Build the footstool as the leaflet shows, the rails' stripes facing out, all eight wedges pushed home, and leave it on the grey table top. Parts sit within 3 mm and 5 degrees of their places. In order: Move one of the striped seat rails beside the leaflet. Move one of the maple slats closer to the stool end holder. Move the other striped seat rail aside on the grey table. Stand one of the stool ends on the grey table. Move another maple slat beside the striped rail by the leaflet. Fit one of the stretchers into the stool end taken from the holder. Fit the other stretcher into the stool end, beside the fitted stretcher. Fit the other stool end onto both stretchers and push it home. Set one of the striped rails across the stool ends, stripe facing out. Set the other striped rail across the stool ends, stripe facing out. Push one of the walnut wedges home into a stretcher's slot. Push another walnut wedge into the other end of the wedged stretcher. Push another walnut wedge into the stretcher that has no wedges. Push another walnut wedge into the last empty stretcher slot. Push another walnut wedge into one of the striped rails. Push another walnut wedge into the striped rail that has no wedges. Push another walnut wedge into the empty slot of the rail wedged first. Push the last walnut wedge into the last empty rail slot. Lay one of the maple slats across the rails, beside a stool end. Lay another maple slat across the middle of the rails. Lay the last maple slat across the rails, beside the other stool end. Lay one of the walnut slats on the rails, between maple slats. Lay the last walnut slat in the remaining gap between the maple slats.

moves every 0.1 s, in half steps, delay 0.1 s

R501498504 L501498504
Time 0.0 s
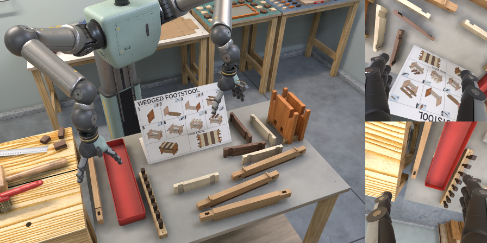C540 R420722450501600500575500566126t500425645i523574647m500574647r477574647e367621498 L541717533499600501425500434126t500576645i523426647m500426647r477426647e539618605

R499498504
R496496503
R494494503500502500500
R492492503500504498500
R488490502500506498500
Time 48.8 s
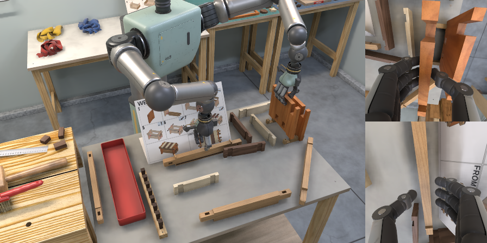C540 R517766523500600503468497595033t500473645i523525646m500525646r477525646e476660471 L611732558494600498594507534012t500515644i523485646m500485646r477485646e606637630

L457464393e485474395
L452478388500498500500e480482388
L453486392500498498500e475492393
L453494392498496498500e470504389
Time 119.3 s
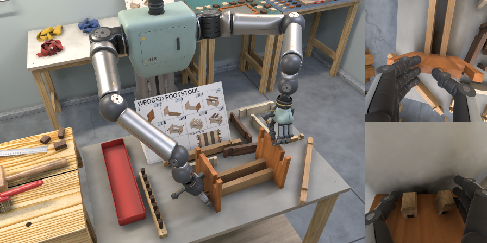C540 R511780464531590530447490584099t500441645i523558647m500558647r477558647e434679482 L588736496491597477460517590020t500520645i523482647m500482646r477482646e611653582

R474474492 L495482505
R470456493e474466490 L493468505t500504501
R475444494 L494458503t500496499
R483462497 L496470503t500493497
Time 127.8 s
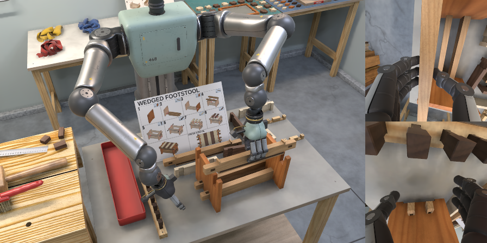C540 R484770455531590530447490584100t500440645i523558647m500558647r477558647e411668478 L558726466502598482463517591017t500518645i523483647m500483647r477483646e587637544

R500498502 L502498502
hold
hold
hold
L503506506
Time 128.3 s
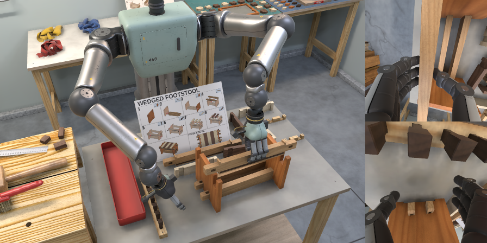C540 R484770455531590530447490584100t500440645i523558647m500558647r477558647e411668478 L558726466502598482463517591017t500518645i523483647m500483647r477483646e587637544

L507518507
L505522507
R500498502 L501518504500500498500
L503512506
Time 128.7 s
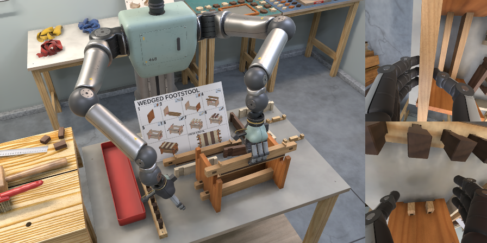C540 R484770454531590530447490584100t500440645i523558647m500558647r477558647e411668478 L560731467502598482463517591017t500517645i523483647m500483647r477483646e588639545

L505508505501498496500
L503508504501498494500
L498512502503500491500
L497514505
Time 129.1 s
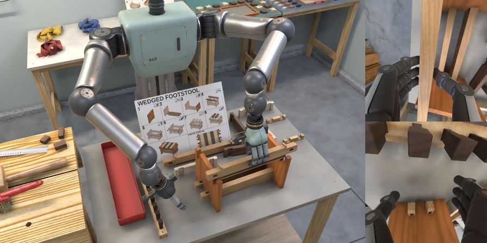C540 R484770454531590530447490584100t500440645i523558647m500558647r477558647e411668478 L560734467507598483463518591017t500518645i523483647m500483647r477483646e586641543

L497514505
L497508505
L497502505504500501500
L497500505509500505500
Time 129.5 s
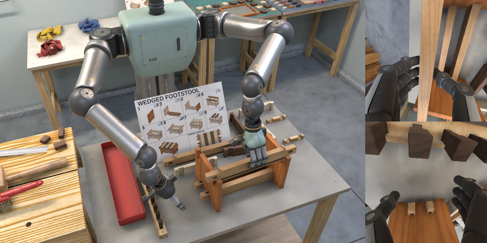C540 R484770454531590530447490584100t500440645i523558647m500558647r477558647e411668478 L560736467507598484463518591017t500518645i523483647m500483647r477483647e586642542

L499502504513500504500
L499508504515500506500
L498514502515500506500
L498520500509500507500
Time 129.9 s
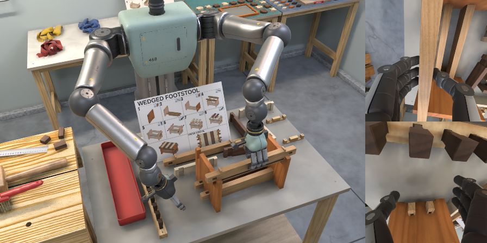C540 R484770454531590530447490584100t500440645i523558647m500558647r477558647e411668478 L560738467503600493463508592017t500517645i523483647m500483647r477483647e583643539

L496520501
L498512502500500502500
hold
hold
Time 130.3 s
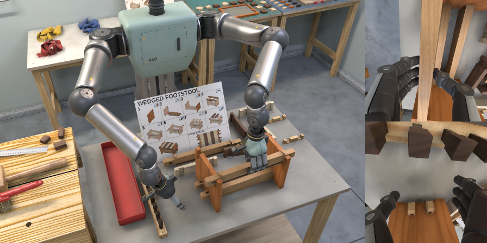C540 R484770454531590530447490584100t500440645i523558647m500558647r477558647e411668478 L560742466501600496463504593017t500517645i523483647m500483647r477483647e581646536

hold
L498506502498500502500e498502498
L499516504497500505500
L505512505
L507504507
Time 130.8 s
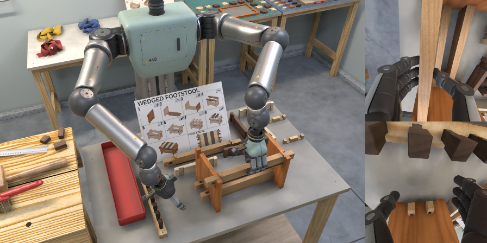C540 R484770454531590530447490584100t500440645i523558647m500558647r477558647e411668478 L560744466499600495463504593017t500517645i523483647m500483647r477483647e581647537

L503504506501500496500
L499508504503500493500
L496512501
L496514503502500498500
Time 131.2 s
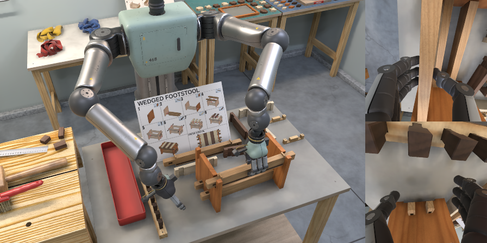C540 R484770454531590530447490584100t500440645i523558647m500558647r477558647e411668478 L560746467501600496463504593017t500517645i523483647m500483647r477483647e580648536

L496508503
hold
hold
hold
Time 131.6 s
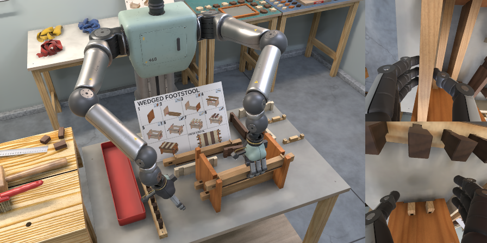C540 R484770454531590530447490584100t500440645i523558647m500558647r477558647e411668478 L560748467502600496463504593017t500518645i523483647m500483647r477483647e580649535

Lt500491497i500505498m500506498r500505498
L499496504t500499500i500501500m500501500r500501500
Lt500501500i500499500m500499500r500499500
hold
Lt500501500i500499500m500499500r500499500
L498494502
L498472502t500505499i500495499m500495499r500495499
L499450504t500506499i500494499m500494499r500494499
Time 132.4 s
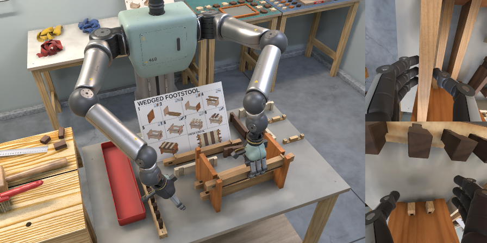C540 R484770454531590530447490584100t500440645i523558647m500558647r477558647e411668478 L560748467502600497463504593021t500519645i523481647m500481647r477481647e580648535

L501442504t500505500i500496500m500496500r500496500
L501448504
L498468502
hold
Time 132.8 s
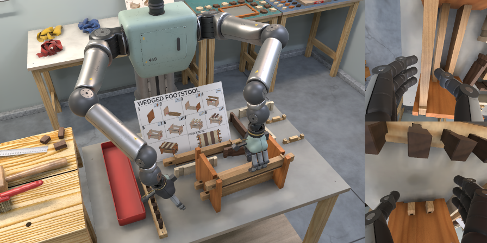C540 R484770455531590530447490584100t500440645i523558647m500558647r477558647e411668478 L560736467502600496463504593031t500525645i523476647m500476647r477476647e580642537

Lt500501500
hold
L497500507500502500500t500502500i500499500m500499500r500499500e496494499
L482502525500522498500t500505500i500495500m500495500r500495500
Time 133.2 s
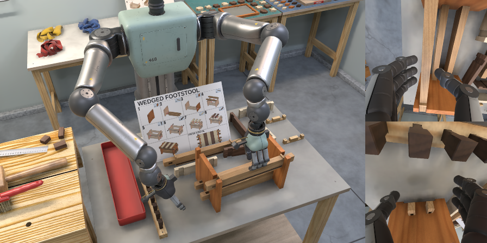C540 R484770454531590530447490584100t500440645i523558647m500558647r477558647e411668478 L560736467502600497463504593032t500525645i523476647m500476647r477476647e580642537

L465504546501546496500t500506500i500494500m500494500r500494500
L458506555505560495500
L458508553507566495500i500498500
L461510551507568495500e494486499
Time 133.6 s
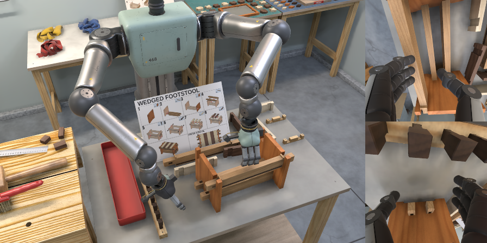C540 R484770455531590530447490584100t500440645i523558647m500558647r477558647e411668478 L554737475503600497491503600042t500530645i523471647m500471647r477471647e582640539

L465510546505568495500e491486497
L466508544507570495500e489486496
L466508544510570496500e484490490
L468508540510568496500e484490490
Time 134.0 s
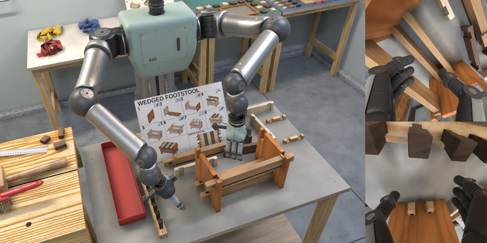C540 R484770454531590530447490584100t500440645i523558647m500558647r477558647e411669478 L546739485507600499542498591044t500531645i523470647m500470647r477470647e581636540

L468510540508568497500e484490490
L470510539510568498500
L470510539510568498500
L471510537510568498500
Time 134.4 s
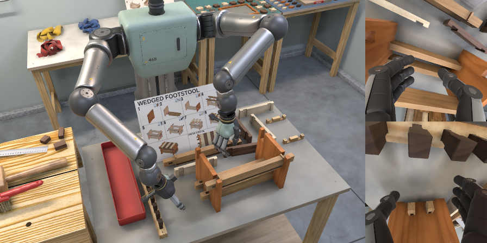C540 R484770454531590530447490584100t500440645i523558647m500558647r477558647e411668478 L540741493509600502582491557044t500532645i523470647m500470647r477470647e578634538

L471510537510570498500e475490486
L469512537512568498500
L470514539512568498500
L470514539512568500500
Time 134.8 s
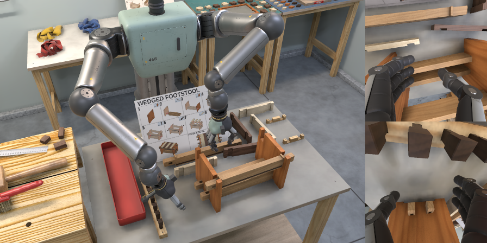C540 R484770454531590530447490584100t500440645i523558647m500558647r477558647e411668478 L533745502512599505599487502044t500532645i523470647m500470647r477470647e572632535

L470514541512570500500
L470516541512568500500e469496483
L468518541514568502500e462500480
L466520542514568502500e464504479
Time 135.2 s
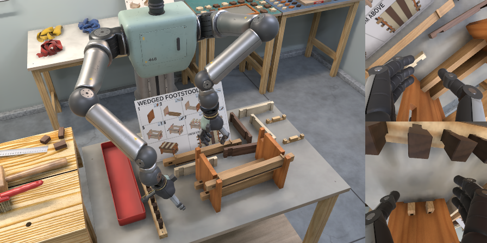C540 R484770454531590530447490584100t500440645i523558647m500558647r477558647e411669478 L527748509515599506590489457044t500532645i523470647m500470647r477470647e568631532

L464524544514568502500e464508477
L465534546514566502500e459516474
L467542546514564502500e459524472
L475548534511548502500e466534475
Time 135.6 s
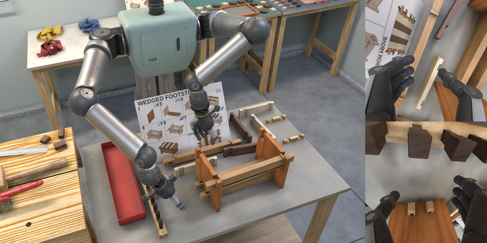C540 R484770454531590530447490584100t500440645i523558647m500558647r477558647e411669478 L520753518517598509556498417044t500532645i523470647m500470647r477470647e559633527

L487546518507528503500
L497530507502512502500
hold
hold
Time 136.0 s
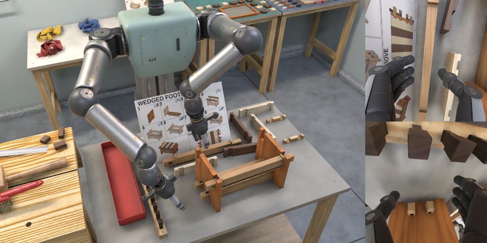C540 R484770454531590530447490584100t500440645i523558647m500558647r477558647e411669478 L516763523518598510534503406044t500532645i523470647m500470647r477470647e554639523

hold
L498524502t500498500i500502500m500502500r500502500
L498552498502500500500t500495500i500505500m500506500r500505500
L500558500i500505500r500505500e498558488
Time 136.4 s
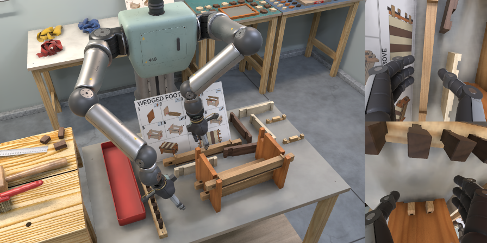C540 R484770455531590530447490584100t500440645i523558647m500558647r477558647e411669478 L516767523518598510534503406043t500531645i523471647m500471647r477471647e553644522

L500550500t500499500i500501500m500501500r500501500e505562493
L500534502t500493499i500504499m500504499r500504499e512550498
L503522504t500499500i500502500m500502500r500502500e514538502
L501510504t500496500i500505500m500506500r500505500e511526502
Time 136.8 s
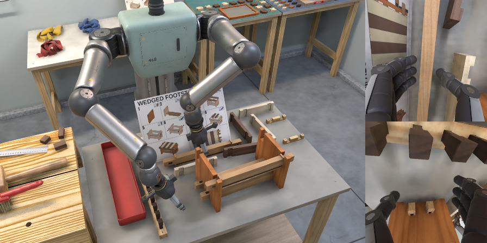C540 R484770454531590530447490584100t500440645i523558647m500558647r477558647e411669478 L516776522519598511534504406033t500526645i523475646m500476647r477475646e554655521

L500504502t500494500i500507500m500508500r500507500e509520503
Lt500491500i500505500m500505500r500505500e509512503
Lt500496500i500505500m500505500r500505500
Lt500496500i500505500m500504500r500505500
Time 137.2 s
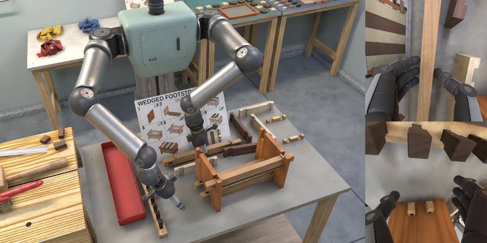C540 R484770454531590530447490584100t500440645i523558647m500558647r477558647e411669478 L516778523518598511534504406021t500520645i523481647m500482647r477481647e556657521

L500498502t500494498i500503499m500504499r500503499
Lt500482493i500508497m500509497r500508497
Lt500473486i500513494m500514494r500513494
Lt500475487r500512495
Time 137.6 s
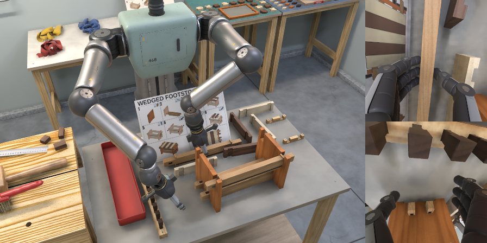C540 R484770454531590530447490584100t500440645i523558647m500558647r477558647e411669478 L516778523519598511534504406018t500519645i523483647m500483647r477483646e556657521

Lt500476488i500513495m500515494r500513495
Lt500477489
hold
hold
L500468502
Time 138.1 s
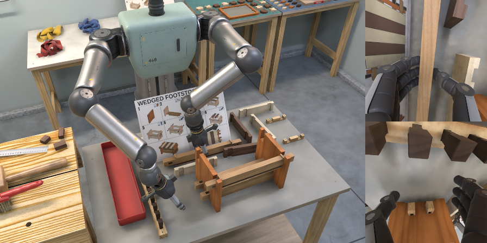C540 R484770454531590530447490584100t500440645i523558647m500558647r477558647e411669478 L516778523519598511534504406016t500517644i523483646m500484647r477484646e556657521

L502434502498498500500
L506408499496492499500
L510390496492482499500
L513382494488466500500e538416535
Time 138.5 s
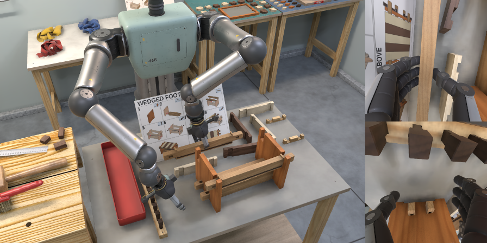C540 R484770454531590530447490584100t500440645i523558647m500558647r477558647e411669478 L517763522518598509538502407016t500517644i523483646m500484647r477483646e559649523

L517376491484450502500e548414547
L517382493483440505500e553422556
L519388493483434509500e545416568
L517396491485432510500e544424572
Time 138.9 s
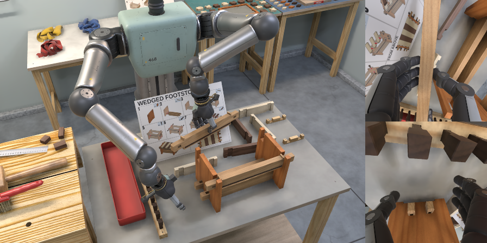C540 R484770454531590530447490584100t500440645i523558647m500558647r477558647e411669478 L520734519512599503575493434016t500517644i523483646m500484647r477484646e572626537

L517400491488432512500e548446571
L517406491490432512500e547466566
L517412491492432511500e542474560
L517416491494430513500e536480559
